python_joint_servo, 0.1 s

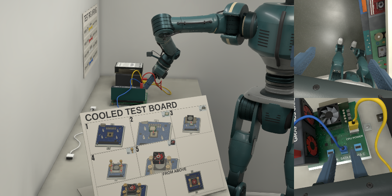R joints 91 42 126 122 145 73 59, 80 -617 76, 26 -50 -83, -89 -46 0, 30. L joints 127 45 -103 120 -61 89 -108, 350 155 353, 0 0 -100, 0 -100 0, 110. Torso joints 492. Base. Camera 1779 314 678, -83 -45 -33, -49 87 3
right.servo_j([1.597, 0.733, 2.206, 2.128, 2.537, 1.273, 1.024])
right.gripper.move(0.030)
left.servo_j([2.220, 0.785, -1.803, 2.093, -1.064, 1.557, -1.888])
left.gripper.move(0.110)
torso.move(0.492)
base.move(0.000, 0.000, 0.000)

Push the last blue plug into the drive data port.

right.servo_j([1.653, 0.685, 2.083, 2.253, 2.470, 1.368, 1.028])
